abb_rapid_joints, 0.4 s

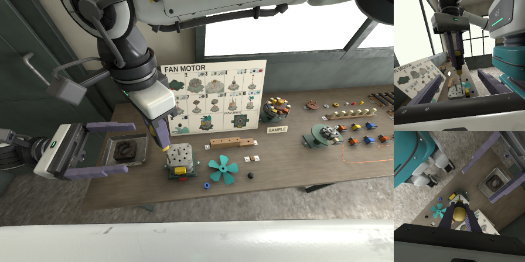R joints 116 -2 -96 93 -64 82 140, 337 87 1057, 0 0 -100, 75 66 0, 29. L joints 53 89 -86 116 0 57 -123, 328 177 1038, 9 -99 -6, -100 -9 0, 113. Torso joints 392. Base. Head -1 54. Camera 143 -1 1352, 59 -1 -81, -2 -100 0
T_ROB_R: MoveAbsJ [115.7,-1.9,-96.4,93.1,-64.3,82.1,140.2], vmax, fine, tool0;
T_ROB_R: g_MoveTo 28.6;
T_ROB_L: MoveAbsJ [53.3,89.0,-86.0,115.7,0.0,57.2,-122.5], vmax, fine, tool0;
T_ROB_L: g_MoveTo 112.7;
Set_torso [392.2];
Set_base [0.0,0.0,0.0];
Set_head [-1.0,53.9];

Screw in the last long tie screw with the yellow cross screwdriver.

T_ROB_R: MoveAbsJ [111.5,-1.5,-91.8,93.0,-68.5,86.8,101.0], vmax, fine, tool0;
T_ROB_R: g_MoveTo 0.2;
